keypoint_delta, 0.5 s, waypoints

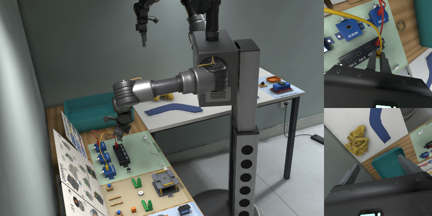R -150 618 2108, 0 100 0, -1 0 -100, 110. L -290 968 1574, -25 89 38, 35 -29 89, 12. Base. Camera 1074, -3 46 89, 100 7 0

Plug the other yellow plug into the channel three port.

R500500500500499499500499499 L500511470491482521487473550 B500500500
